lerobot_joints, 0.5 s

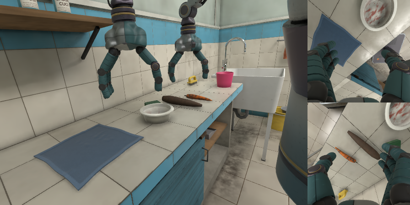R joints -30 65 -2 77 -20 49 -42, 699 207 188, 0 1 -100, 7 100 1, 171, tips 0 -103 232, 37 96 234, 0 96 234, -37 96 234. L joints 25 17 -18 127 -23 25 65, 395 535 216, 0 0 -100, -6 -100 0, 170, tips 0 103 232, 37 -96 235, 0 -96 235, -37 -96 235. Torso joints 222. Camera -220 506 343, 95 -8 -31, -11 -99 -8
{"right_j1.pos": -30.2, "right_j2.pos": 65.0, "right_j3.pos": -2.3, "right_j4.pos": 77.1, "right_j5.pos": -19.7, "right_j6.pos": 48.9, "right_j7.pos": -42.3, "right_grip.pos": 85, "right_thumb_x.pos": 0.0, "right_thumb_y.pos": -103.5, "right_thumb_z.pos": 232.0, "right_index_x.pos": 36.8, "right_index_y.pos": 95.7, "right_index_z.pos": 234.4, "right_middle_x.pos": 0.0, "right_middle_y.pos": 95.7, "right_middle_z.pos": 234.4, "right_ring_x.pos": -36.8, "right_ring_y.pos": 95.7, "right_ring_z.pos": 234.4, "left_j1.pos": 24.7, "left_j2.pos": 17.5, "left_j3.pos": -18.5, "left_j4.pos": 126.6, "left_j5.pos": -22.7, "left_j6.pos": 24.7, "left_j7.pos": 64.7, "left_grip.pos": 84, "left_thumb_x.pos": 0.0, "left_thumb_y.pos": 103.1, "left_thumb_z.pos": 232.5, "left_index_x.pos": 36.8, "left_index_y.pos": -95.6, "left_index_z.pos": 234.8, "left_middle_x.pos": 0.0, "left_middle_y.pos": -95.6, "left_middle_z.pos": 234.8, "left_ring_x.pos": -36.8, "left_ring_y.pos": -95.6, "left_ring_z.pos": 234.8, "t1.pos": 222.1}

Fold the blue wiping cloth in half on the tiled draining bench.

{"right_j1.pos": -38.5, "right_j2.pos": 67.5, "right_j3.pos": -3.1, "right_j4.pos": 79.0, "right_j5.pos": -15.7, "right_j6.pos": 43.7, "right_j7.pos": -26.5, "right_grip.pos": 67, "right_thumb_x.pos": 0.0, "right_thumb_y.pos": -87.7, "right_thumb_z.pos": 231.3, "right_index_x.pos": 36.9, "right_index_y.pos": 72.3, "right_index_z.pos": 234.4, "right_middle_x.pos": 0.0, "right_middle_y.pos": 72.3, "right_middle_z.pos": 234.4, "right_ring_x.pos": -36.9, "right_ring_y.pos": 72.3, "right_ring_z.pos": 234.4, "left_j1.pos": 39.9, "left_j2.pos": 18.3, "left_j3.pos": -13.2, "left_j4.pos": 124.1, "left_j5.pos": -19.3, "left_j6.pos": 22.6, "left_j7.pos": 41.1, "left_grip.pos": 68, "left_thumb_x.pos": 0.0, "left_thumb_y.pos": 88.2, "left_thumb_z.pos": 231.7, "left_index_x.pos": 36.9, "left_index_y.pos": -74.7, "left_index_z.pos": 234.8, "left_middle_x.pos": 0.0, "left_middle_y.pos": -74.7, "left_middle_z.pos": 234.8, "left_ring_x.pos": -36.9, "left_ring_y.pos": -74.7, "left_ring_z.pos": 234.8, "t1.pos": 222.1}
